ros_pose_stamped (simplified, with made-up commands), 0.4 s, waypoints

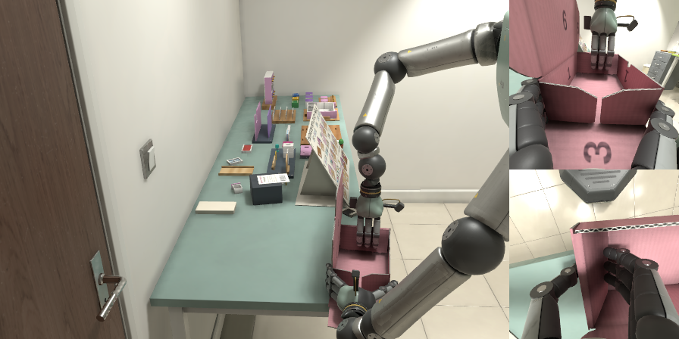R 428 -100 38, 1 6 -100, 0 100 6, 30, tips 0 -25 145, 23 22 147, 0 22 147, -23 22 146. L 448 101 37, 0 -100 -7, -100 0 -3, 126, tips 0 92 135, 23 -78 144, 0 -77 145, -23 -77 144. Base. Camera 429 1162 814, 24 -89 -40, -97 -24 -5
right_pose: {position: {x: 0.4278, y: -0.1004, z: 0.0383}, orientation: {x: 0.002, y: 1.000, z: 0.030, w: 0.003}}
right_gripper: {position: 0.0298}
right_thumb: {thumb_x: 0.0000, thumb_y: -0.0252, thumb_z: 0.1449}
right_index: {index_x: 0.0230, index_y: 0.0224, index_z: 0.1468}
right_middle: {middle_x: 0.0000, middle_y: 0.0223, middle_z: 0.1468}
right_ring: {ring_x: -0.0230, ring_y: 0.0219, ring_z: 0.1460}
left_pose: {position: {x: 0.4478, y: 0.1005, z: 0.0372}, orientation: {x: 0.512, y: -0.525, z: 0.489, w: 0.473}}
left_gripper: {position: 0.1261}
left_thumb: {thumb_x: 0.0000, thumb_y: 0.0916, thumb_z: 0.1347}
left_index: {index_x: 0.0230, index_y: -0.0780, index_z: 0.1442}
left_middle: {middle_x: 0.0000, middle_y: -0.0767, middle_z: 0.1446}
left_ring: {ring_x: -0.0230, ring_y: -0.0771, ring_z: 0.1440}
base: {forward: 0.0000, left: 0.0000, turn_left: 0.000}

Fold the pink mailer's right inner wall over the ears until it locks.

right_pose: {position: {x: 0.4285, y: -0.0982, z: 0.0318}, orientation: {x: 0.002, y: 0.998, z: -0.062, w: 0.003}}
right_gripper: {position: 0.0119}
right_thumb: {thumb_x: 0.0000, thumb_y: -0.0174, thumb_z: 0.1430}
right_index: {index_x: 0.0230, index_y: 0.0189, index_z: 0.1458}
right_middle: {middle_x: 0.0000, middle_y: 0.0188, middle_z: 0.1458}
right_ring: {ring_x: -0.0230, ring_y: 0.0200, ring_z: 0.1456}
left_pose: {position: {x: 0.4481, y: 0.1002, z: 0.0370}, orientation: {x: 0.512, y: -0.525, z: 0.490, w: 0.471}}
left_thumb: {thumb_x: 0.0000, thumb_y: 0.0842, thumb_z: 0.1394}
left_index: {index_x: 0.0230, index_y: -0.0725, index_z: 0.1466}
left_middle: {middle_x: 0.0000, middle_y: -0.0721, middle_z: 0.1465}
left_ring: {ring_x: -0.0230, ring_y: -0.0736, ring_z: 0.1454}
